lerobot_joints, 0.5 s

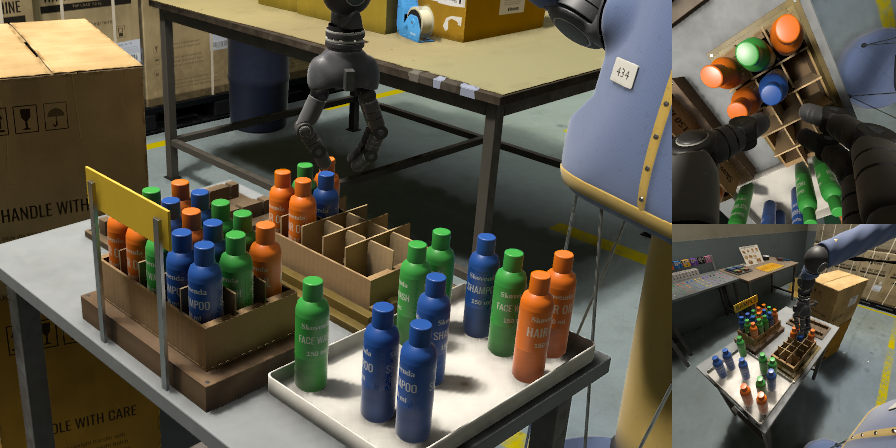R joints 132 34 -124 123 -65 23 10, 636 -158 212, 0 0 -100, -96 28 0, 30, tips 0 -27 176, 15 25 178, -15 26 178. Torso joints 605. Base. Camera 1289 1063 706, -43 -81 -40, -89 46 3
{"j1.pos": 131.6, "j2.pos": 33.5, "j3.pos": -124.0, "j4.pos": 122.7, "j5.pos": -64.7, "j6.pos": 23.4, "j7.pos": 10.4, "grip.pos": 19, "thumb_x.pos": 0.0, "thumb_y.pos": -26.7, "thumb_z.pos": 176.3, "index_x.pos": 15.2, "index_y.pos": 25.3, "index_z.pos": 177.7, "middle_x.pos": -15.2, "middle_y.pos": 25.6, "middle_z.pos": 177.7, "t1.pos": 605.4, "forward.pos": 0.0, "left.pos": 0.0, "turn_left.pos": 0.0}

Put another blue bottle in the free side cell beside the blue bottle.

{"j1.pos": 130.0, "j2.pos": 24.3, "j3.pos": -118.0, "j4.pos": 124.7, "j5.pos": -61.7, "j6.pos": 24.2, "j7.pos": 15.4, "grip.pos": 20, "thumb_x.pos": 0.0, "thumb_y.pos": -26.8, "thumb_z.pos": 176.3, "index_x.pos": 15.2, "index_y.pos": 25.5, "index_z.pos": 177.6, "middle_x.pos": -15.2, "middle_y.pos": 26.1, "middle_z.pos": 177.7, "t1.pos": 605.9, "forward.pos": 0.0, "left.pos": 0.0, "turn_left.pos": 0.0}
